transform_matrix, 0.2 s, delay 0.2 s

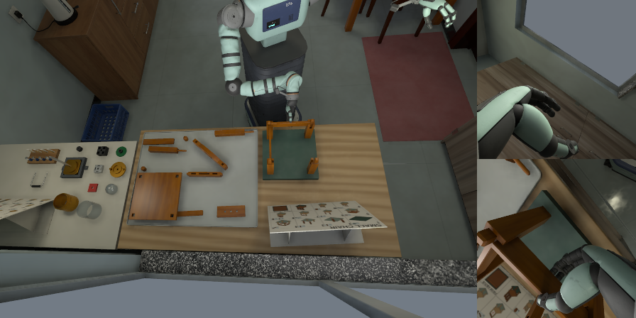R 520 -119 932, 94 -34 -1, -2 -1 -100, 31, tips 13 15 105, 18 58 106, 4 58 105. L 521 437 1275, 61 28 -74, -74 -13 -66, 51, tips 12 -7 104, 18 -71 105, 3 -71 105. Base. Camera 1059 -437 2007, -39 1 -92, 32 94 -12
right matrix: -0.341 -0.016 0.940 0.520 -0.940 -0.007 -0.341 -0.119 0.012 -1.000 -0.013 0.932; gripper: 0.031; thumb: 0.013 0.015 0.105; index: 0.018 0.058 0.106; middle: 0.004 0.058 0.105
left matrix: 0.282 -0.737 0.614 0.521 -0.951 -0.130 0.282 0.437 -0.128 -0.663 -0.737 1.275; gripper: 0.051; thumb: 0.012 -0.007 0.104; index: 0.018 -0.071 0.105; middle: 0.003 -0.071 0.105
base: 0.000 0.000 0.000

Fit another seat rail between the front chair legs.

right matrix: -0.341 -0.020 0.940 0.520 -0.940 -0.001 -0.341 -0.119 0.007 -1.000 -0.018 0.923; gripper: 0.016; thumb: 0.013 0.029 0.102; index: 0.017 0.050 0.103; middle: 0.004 0.053 0.104
left matrix: 0.282 -0.737 0.614 0.521 -0.951 -0.129 0.282 0.437 -0.129 -0.664 -0.737 1.275
